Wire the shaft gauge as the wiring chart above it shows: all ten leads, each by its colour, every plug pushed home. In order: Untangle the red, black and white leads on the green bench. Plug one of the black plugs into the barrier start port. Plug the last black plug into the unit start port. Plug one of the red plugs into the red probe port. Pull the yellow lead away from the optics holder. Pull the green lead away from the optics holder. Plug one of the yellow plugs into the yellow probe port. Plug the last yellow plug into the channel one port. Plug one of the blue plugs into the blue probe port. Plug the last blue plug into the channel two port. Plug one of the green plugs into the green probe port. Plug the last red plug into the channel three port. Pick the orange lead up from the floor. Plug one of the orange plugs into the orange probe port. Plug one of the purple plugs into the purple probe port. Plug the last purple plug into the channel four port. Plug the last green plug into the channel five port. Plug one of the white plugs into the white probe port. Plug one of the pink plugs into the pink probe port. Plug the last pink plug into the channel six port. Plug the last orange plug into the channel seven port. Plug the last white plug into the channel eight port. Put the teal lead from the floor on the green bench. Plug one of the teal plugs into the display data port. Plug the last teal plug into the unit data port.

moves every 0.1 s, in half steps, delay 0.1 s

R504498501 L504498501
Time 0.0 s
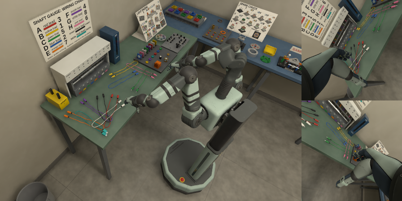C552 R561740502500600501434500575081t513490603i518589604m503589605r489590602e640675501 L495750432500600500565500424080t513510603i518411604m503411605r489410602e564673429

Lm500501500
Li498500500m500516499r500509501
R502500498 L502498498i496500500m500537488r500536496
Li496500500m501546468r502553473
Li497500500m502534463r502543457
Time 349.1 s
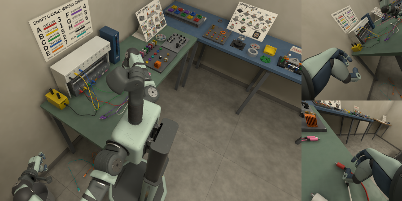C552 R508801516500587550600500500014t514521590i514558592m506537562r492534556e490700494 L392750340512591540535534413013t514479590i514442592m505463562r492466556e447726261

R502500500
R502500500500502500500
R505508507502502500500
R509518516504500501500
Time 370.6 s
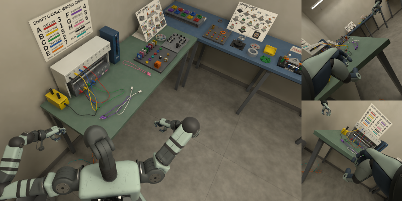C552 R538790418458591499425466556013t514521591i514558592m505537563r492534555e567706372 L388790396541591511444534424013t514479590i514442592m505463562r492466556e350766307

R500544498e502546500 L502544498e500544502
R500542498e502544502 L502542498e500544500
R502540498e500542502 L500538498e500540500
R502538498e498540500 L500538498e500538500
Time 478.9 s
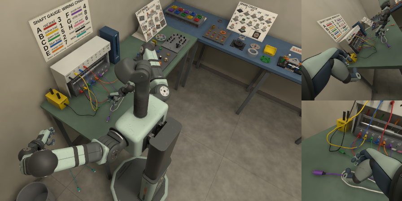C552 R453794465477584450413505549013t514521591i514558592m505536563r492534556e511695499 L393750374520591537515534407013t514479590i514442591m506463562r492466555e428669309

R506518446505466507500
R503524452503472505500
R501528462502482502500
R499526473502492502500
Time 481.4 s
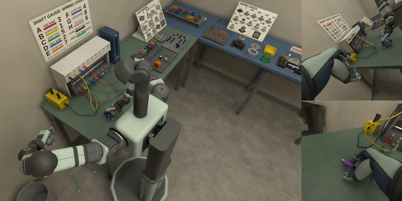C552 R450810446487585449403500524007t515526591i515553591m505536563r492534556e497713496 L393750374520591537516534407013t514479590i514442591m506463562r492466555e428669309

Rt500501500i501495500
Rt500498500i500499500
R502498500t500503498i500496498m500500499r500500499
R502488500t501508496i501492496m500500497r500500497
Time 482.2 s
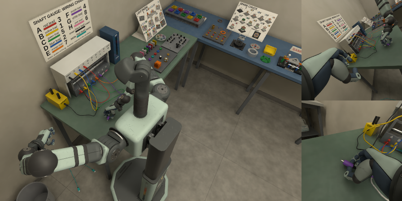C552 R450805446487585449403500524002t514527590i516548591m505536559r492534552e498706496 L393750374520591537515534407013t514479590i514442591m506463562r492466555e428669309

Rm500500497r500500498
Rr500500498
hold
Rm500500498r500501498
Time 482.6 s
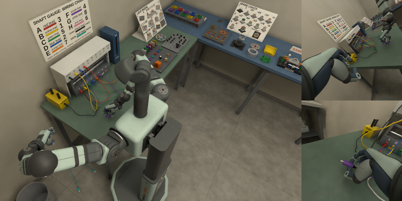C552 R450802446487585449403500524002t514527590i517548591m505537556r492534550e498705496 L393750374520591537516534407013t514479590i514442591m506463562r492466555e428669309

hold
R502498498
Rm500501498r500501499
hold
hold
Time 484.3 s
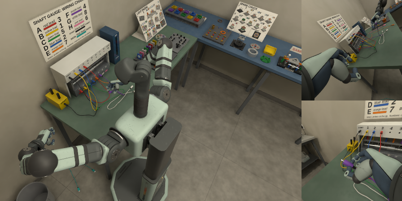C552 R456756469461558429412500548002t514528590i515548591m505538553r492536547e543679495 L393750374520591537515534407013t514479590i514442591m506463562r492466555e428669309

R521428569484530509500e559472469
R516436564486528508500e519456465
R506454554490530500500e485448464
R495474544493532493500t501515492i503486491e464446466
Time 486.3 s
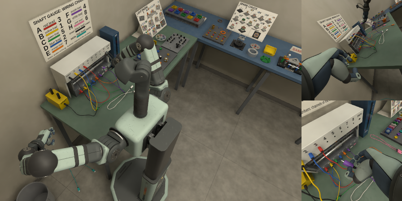C552 R440746507429566476513546588002t513528590i516548591m505538553r492536547e508653460 L393750374520591537516534407013t514479590i514442591m506463562r492466555e428669309

R469522521475524483500
R469522521475522483500
R471522523474522485500
R471522523472522486500
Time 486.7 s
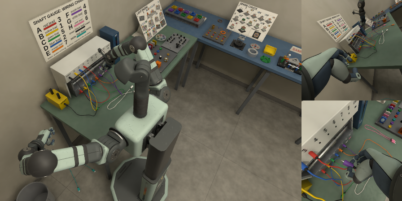C552 R433751511434571476534557575002t513528590i516548591m505538553r492536547e499658463 L393750374520591537516534407013t514479590i514442591m506463562r492466555e428669309

R469520522474520489500
R465516524477518491500
R460512527485512495500
R460506529492506498500
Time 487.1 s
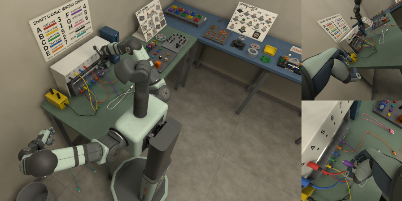C552 R426755515436572472549566558002t513528590i516548591m505538553r492536547e493667470 L393750374520591537516534407013t514479590i514442591m506463562r492466555e428669309

R464502526498502500500
R474500519
R486498509
hold
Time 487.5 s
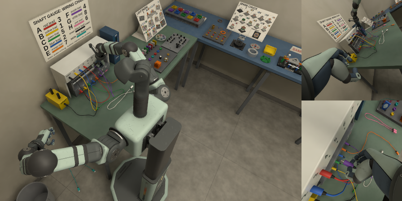C552 R418756520436572472550566556002t513528590i516548591m505538553r492536547e488676474 L393750374520591537516534407013t514479590i514442591m506463562r492466555e428669309

hold
hold
hold
hold
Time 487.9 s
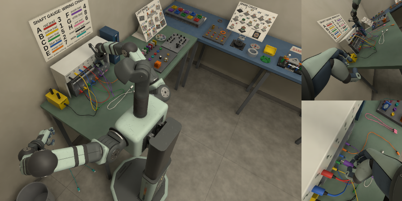C552 R418755520436572472550566556002t513528590i516548591m505538553r492536547e488676474 L393750374520591537515534407013t514479590i514442591m506463562r492466555e428669309

hold
hold
hold
hold
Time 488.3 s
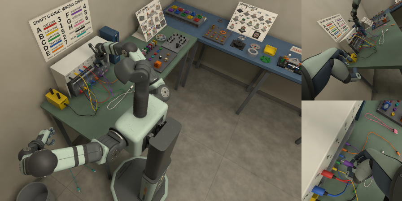C552 R418755520436572472550566556002t513528590i516548591m505538553r492536547e488676474 L393750374520591537516534407013t514479590i514442591m506463562r492466555e428669309

hold
R484498511498494500500
R468498520498490498500
R472502519
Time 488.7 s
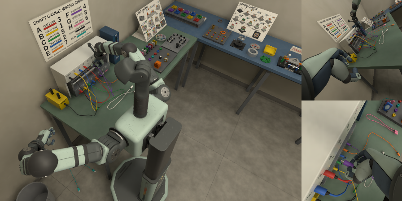C552 R415755522438572469549566557002t513528590i516548591m505538553r492536547e486681476 L393750374520591537515534407013t514479590i514442591m506463562r492466555e428669309

R484500511
R493498505
R497496504
hold
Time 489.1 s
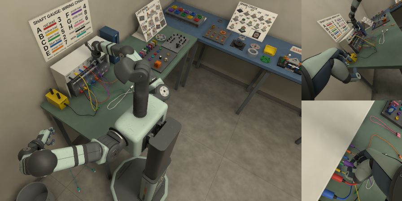C552 R412755524438572469548566557002t513528590i516548591m505538553r492536547e484684477 L393750374520591537516534407013t514479590i514442591m506463562r492466555e428669309

hold
hold
hold
hold
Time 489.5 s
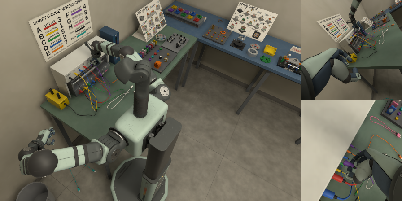C552 R412755524438572469548566557002t513528590i516548591m505538553r492536547e484685477 L393750374520591537515534407013t514479590i514442591m506463562r492466555e428669309

R498498502t503516491i503484489
R493498505
R489496506
R487494506
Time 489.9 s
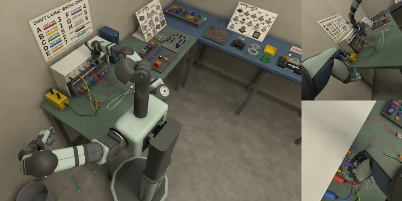C552 R411755524438572469549566557002t512528590i516548591m505538553r492536547e483686477 L393750374520591537515534407013t514479590i514442591m506463562r492466555e428669309

R485494505
R485496505
R485496503502498502500
hold
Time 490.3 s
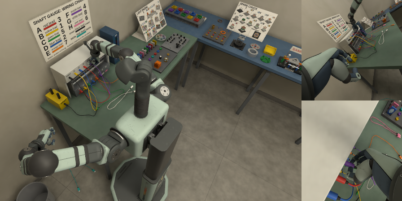C552 R410755525438572469549566557002t511529589i516548591m505538553r492536547e482689477 L393750374520591537515534407013t514479590i514442591m506463562r492466555e428669309

hold
hold
R496496499
R498496500
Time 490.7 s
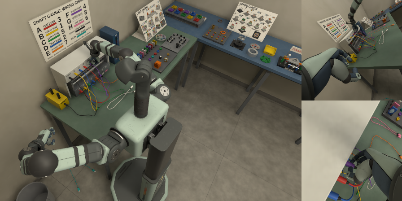C552 R409755525438572469548566557002t511529589i516548591m505538553r492536547e482689477 L393750374520591537515534407013t514479590i514442591m506463562r492466555e428669309

R500498500
R502498498
hold
hold
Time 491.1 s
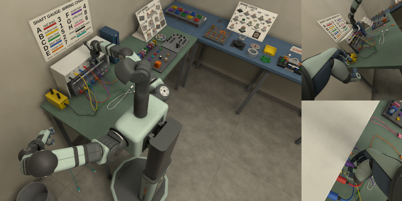C552 R409755525438572469548566558002t512528589i516548591m505538553r492536547e482688477 L393750374520591537516534407013t514479590i514442591m506463562r492466555e428669309

hold
Rt502508496i501491495
Rt500500499i500499500
Rt500499500i501500500
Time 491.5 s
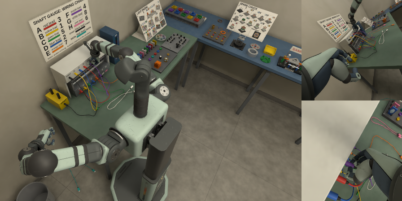C552 R409755525438572469548566558002t511528590i515548591m505538553r492536547e482688477 L393750374520591537515534407013t514479590i514442591m506463562r492466555e428669309

Ri500501500
Rt500499500
R502500498t500499500i500500499
Rt500494501i500504499
Rt501491501i499509499m500499504r500499504
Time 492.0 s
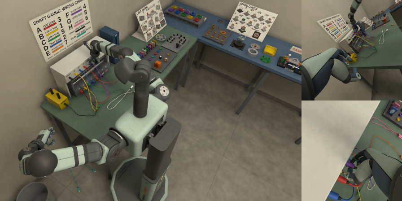C552 R409755525438572469548566558006t511526590i515551592m505538553r492536547e482688477 L393750374520591537516534407013t514479590i514442591m506463562r492466555e428669309

Rt502494501m500500505r500497505
Rt502499500i499504500m500500506r500498506
Rt502502500i500500501m500500505r500499504
Rm500500504r500500503
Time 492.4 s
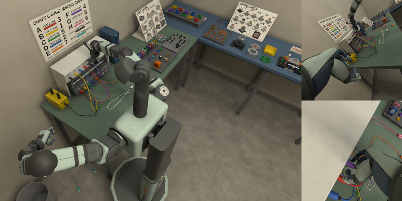C552 R409755525438572469548566558016t513519591i514559591m505537558r492534552e482688477 L393750374520591537516534407013t514479590i514442591m506463562r492466555e428669309

Ri500499500m500500503r500500502
hold
hold
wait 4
R512492502
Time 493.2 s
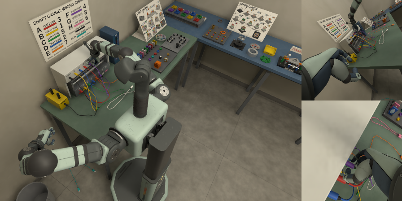C552 R409755525438572469548566558014t514521591i514558591m505537562r492534555e482688477 L393750374520591537515534407013t514479590i514442591m506463562r492466555e428669309

R518486503
R530478502
R542476494
R550474483500498500500
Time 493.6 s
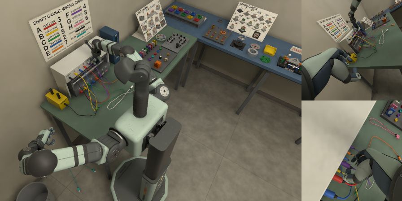C552 R413752525438572469548566558014t514521591i514558591m505537562r492534555e484684477 L393750374520591537516534407013t514479590i514442591m506463562r492466555e428669309

R552478473502494498500
R544484472509484498500
R529490475513476496500
R516496481515468497500
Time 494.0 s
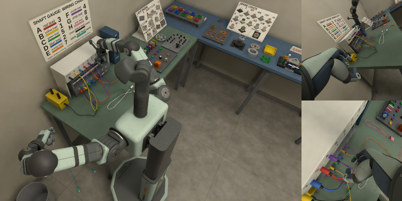C552 R422749520441574467544563564014t514521591i514558591m505537562r492534555e491672474 L393750374520591537515534407013t514479590i514442591m506463562r492466555e428669309

R511498486517466497500
R509496485518464500500e489486471
R509496485520464500500
R509494483520464502500
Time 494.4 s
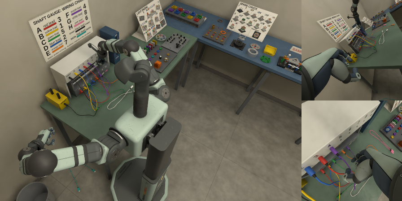C552 R424748517452580464524552582014t514521591i514558591m505537562r492534555e490667466 L393750374520591537516534407013t514479590i514442591m506463562r492466555e428669309

R509496483518464503500
R511498486518464503500
R511502484518464503500
R516514471517466505500
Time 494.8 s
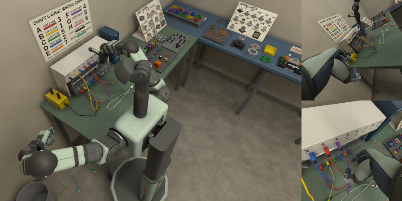C552 R426748514459583463503542591014t514521591i514558591m505537562r492534555e490665463 L393750374520591537515534407013t514479590i514442591m506463562r492466555e428669309

R523528458517466507500
R532548441517466509500
R538562430517466509500
R540572422515468509500
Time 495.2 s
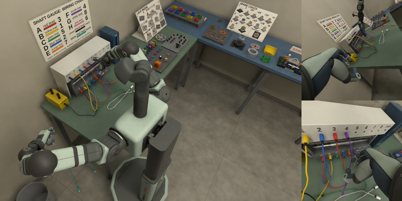C552 R432758502463586464475528593014t514521591i514558591m505537562r492534555e490662457 L393750374520591537515534407013t514479590i514442591m506463562r492466555e428669309

R540574420514468511500
R542574421514466513500
R542572423512466513500
R542572423512468513500e475546536
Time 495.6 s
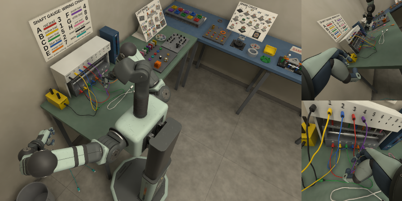C552 R439771488465587464454518587014t514521591i514558591m505537562r492534555e487664457 L393750374520591537516534407013t514479590i514442591m506463562r492466555e428669309

R542574423511468514500e474560550
R540574422511468514500
R534570431509468514500
R519562453508476512500
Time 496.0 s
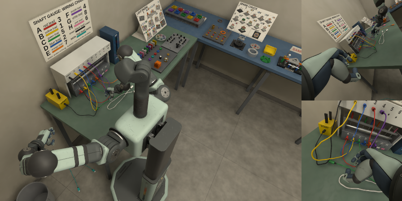C552 R447787471465586463434506575014t514521591i514558591m505537562r492534555e482676467 L393750374520591537516534407013t514479590i514442591m506463562r492466555e428669309

R501554476504482509500
R478544498
R462536515
R462528519
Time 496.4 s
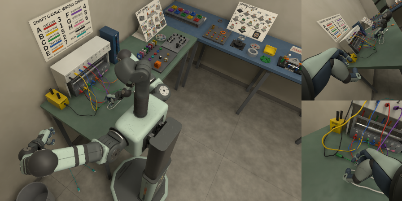C552 R445797468465585462427500568014t514521591i514558591m505537562r492534555e480692477 L393750374520591537515534407013t514479590i514442591m506463562r492466555e428669309

R468520516
R484510511
hold
hold
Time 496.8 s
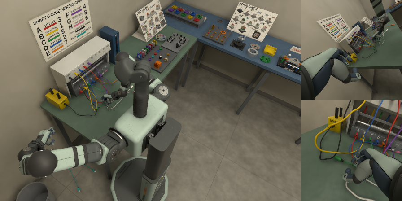C552 R439801470465585462427500568014t514521591i514558591m505537562r492534555e478695476 L393750374520591537516534407013t514479590i514442591m506463562r492466555e428669309

R504498501
R502500500
R496508501502498500500
R489518504502498498500
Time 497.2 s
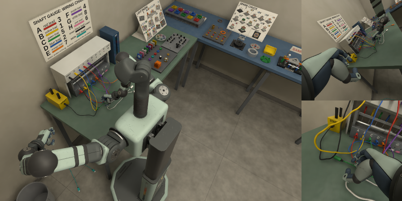C552 R439801471465586462427500568014t514521591i514558591m505537562r492534555e478695476 L393750374520591537515534407013t514479590i514442591m506463562r492466555e428669309

R483526505502498498500
R477528504502498498500
R474526497502498498500
R471522490
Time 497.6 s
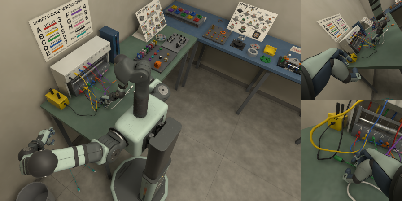C552 R434807471467587463425500566014t514521591i514558591m505537562r492534555e475700474 L393750374520591537516534407013t514479590i514442591m506463562r492466555e428669309

R471516484
R473512481
R477510481
R485508485
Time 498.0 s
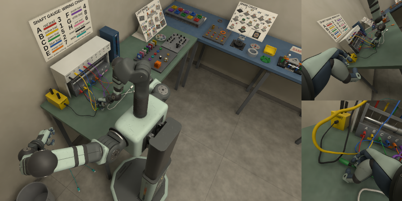C552 R428810468467587463425500566014t514521591i514558591m505537562r492534555e473702471 L393750374520591537516534407013t514479590i514442591m506463562r492466555e428669309

R493504493
R501504496
hold
hold
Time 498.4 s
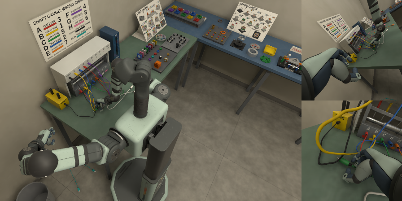C552 R426811467467587463425500566013t514521590i514557591m505537562r492534555e472703470 L393750374520591537515534407013t514479590i514442591m506463562r492466555e428669309

hold
R506494501i499501501
R511484504
R515472509
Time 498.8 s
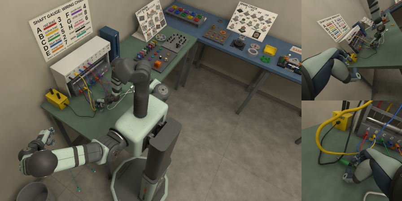C552 R427810467467587463425500566014t514521591i514558592m505537562r492534555e472701470 L393750374520591537516534407013t514479590i514442591m506463562r492466555e428669309

R517462507
R518460501
R517464497500502500500i500499500
R511478498
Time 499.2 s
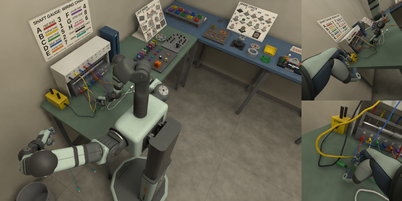C552 R430802467467587463426500567014t514521591i514558592m505537562r492534555e474694470 L393750374520591537515534407013t514479590i514442591m506463562r492466555e428669309

hold
hold
hold
R504498501
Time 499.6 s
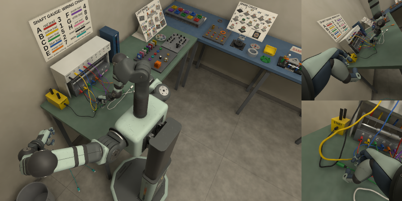C552 R430801467467587463426500567014t514521591i514557592m505537562r492534555e474693470 L393750374520591537516534407013t514479590i514442591m506463562r492466555e428669309

hold
hold
hold
R504510503498496502500
R507520505498492502500
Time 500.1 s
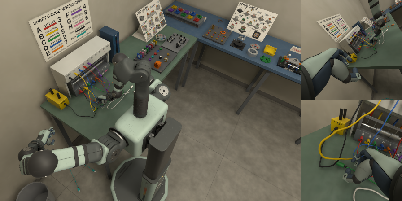C552 R430801467467587463426500567014t514521591i514557592m505537562r492534555e475693470 L393750374520591537515534407013t514479590i514442591m506463562r492466555e428669309

R509528508498490502500
R505530505498490502500
R494526497500494502500
R482520488500496502500
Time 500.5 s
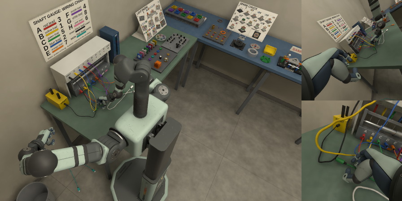C552 R431807468469586460421500562014t514521591i514557592m505537562r492534555e474701474 L393750374520591537516534407013t514479590i514442591m506463562r492466555e428669309

R473514481e481516480
R473510481
R481508482
R488508487
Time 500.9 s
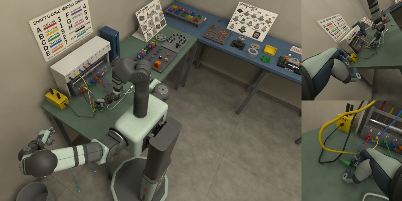C552 R425810465469586459421500561014t514521591i514557592m505537562r492534555e471703470 L393750374520591537516534407013t514479590i514442591m506463562r492466555e428668309

R495504493
Ri500501500
hold
Ri500502500
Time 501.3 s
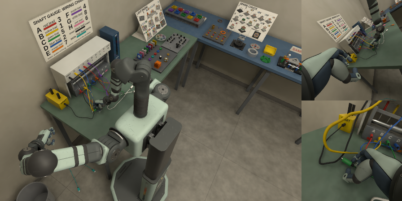C552 R424811463469586459421500561013t514521590i514557591m505537562r492534555e471704469 L393750374520591537515534407013t514479590i514442591m506463562r492466555e428668309

hold
R499500496t500503501i500497501
R494496489t500505501i500496501
R492494486i500496500
